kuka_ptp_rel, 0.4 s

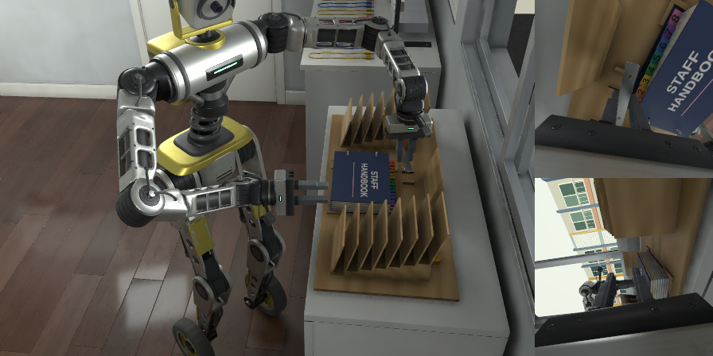R joints 63 36 -113 114 -59 -50 25, 427 29 975, 70 71 -1, 5 -7 -100, 30. L joints 78 57 -84 94 -97 87 -4, 467 306 961, 0 0 -100, -65 -76 0, 19. Torso joints 468. Base. Camera 1175 -778 1894, -60 51 -62, 67 74 -5

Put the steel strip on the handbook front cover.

R: PTP_REL {A1 3.02, A2 14.60, A3 -3.89, A4 14.79, A5 -3.64, A6 0.33, A7 -1.17}
L: PTP_REL {A1 -1.12, A2 3.34, A3 0.69, A4 7.49, A5 -0.71, A6 0.16, A7 21.01}
L: GRIP(0.1)
